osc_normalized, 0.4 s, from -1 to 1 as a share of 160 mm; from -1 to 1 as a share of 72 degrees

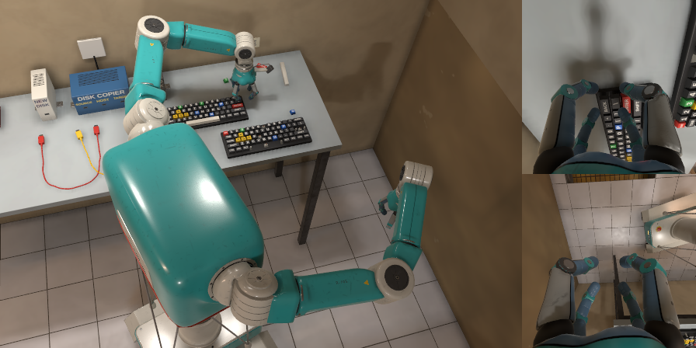R 565 -211 934, 1 0 -100, -45 89 -1, 44, tips 0 -29 123, 29 0 124, 0 29 123, -29 0 123. L 453 462 874, 1 -1 -100, 36 -93 1, 44, tips 0 29 123, 29 0 123, 0 -29 123, -28 0 123. Base. Camera -177 -582 2194, 32 45 -83, 86 -52 5

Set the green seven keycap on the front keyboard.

[0.000, 0.000, 0.000, 0.000, 0.000, 0.000, 0.30, 0.000, 0.000, 0.000, 0.000, 0.000, 0.000, 0.000, 0.000, 0.000, 0.000, 0.000, 0.000, -0.014, 0.553, -0.002, 0.004, -0.006, -0.326, 0.30, 0.000, 0.000, 0.000, 0.000, 0.000, 0.000, 0.000, 0.000, 0.000, 0.000, 0.000, 0.000, 0.000, 0.000, 0.000]
